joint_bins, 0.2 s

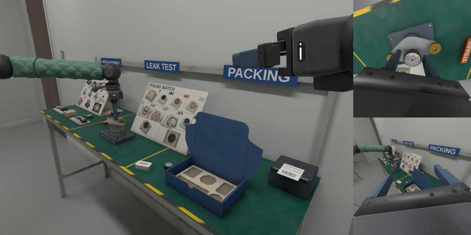R joints 29 35 34 125 -79 89 -22, 581 -452 436, 58 81 -11, 81 -56 15, 110. L joints 94 59 -95 106 -89 87 -161, 759 347 133, 0 0 -100, 47 88 0, 57. Torso joints 599. Base. Camera 255 -556 438, 69 65 -31, 69 -73 1

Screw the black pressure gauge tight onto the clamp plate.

128 128 128 128 128 128 128 255 128 128 128 128 128 128 128 131 128 128 128 128
